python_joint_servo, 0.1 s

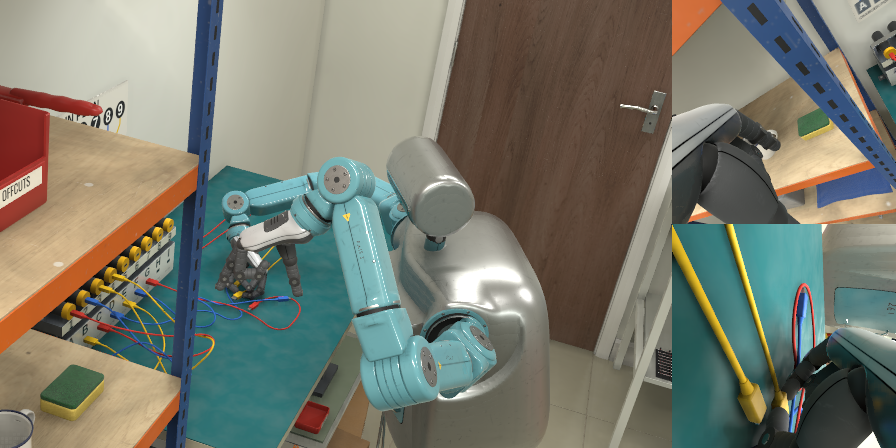R joints 81 72 -82 82 139 -83 -162, 473 -337 782, 38 57 -73, -83 56 0, 4, tips 18 33 106, 18 60 108, 6 44 64. L joints 139 53 -63 95 90 -115 43, 475 299 1210, 0 0 -100, -100 0 0, 72, tips 15 12 123, 16 -105 124, 6 -44 74. Torso joints 168. Base. Camera 565 1471 1938, -14 -88 -46, -99 9 14
right.servo_j([1.406, 1.252, -1.436, 1.437, 2.429, -1.447, -2.835])
right.gripper.move(0.004)
right.move_thumb(0.018, 0.033, 0.106)
right.move_index(0.018, 0.060, 0.108)
right.move_middle(0.006, 0.044, 0.064)
left.servo_j([2.422, 0.916, -1.093, 1.667, 1.574, -2.001, 0.743])
left.gripper.move(0.072)
left.move_thumb(0.015, 0.012, 0.123)
left.move_index(0.016, -0.105, 0.124)
left.move_middle(0.006, -0.044, 0.074)
torso.move(0.168)
base.move(0.000, 0.000, 0.000)

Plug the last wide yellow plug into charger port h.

right.servo_j([1.422, 1.259, -1.424, 1.448, 2.428, -1.461, -2.812])
right.gripper.move(0.000)
right.move_thumb(0.019, 0.050, 0.096)
right.move_index(0.021, 0.042, 0.097)
right.move_middle(0.006, 0.044, 0.063)
left.move_index(0.016, -0.106, 0.124)
